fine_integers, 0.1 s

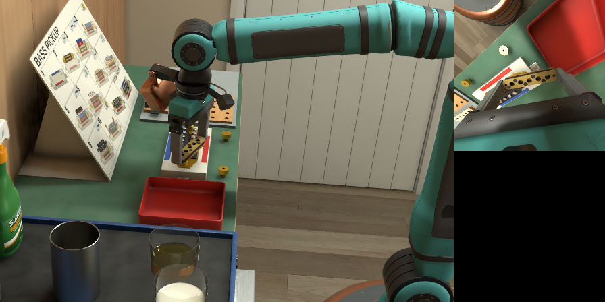R 592 27 82, 0 -1 -100, 35 94 -1, 104. Camera 448 1371 858, 4 -86 -50, -99 -9 7
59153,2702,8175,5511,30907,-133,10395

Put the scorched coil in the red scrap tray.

58759,10831,7862,10535,29562,-20,9071
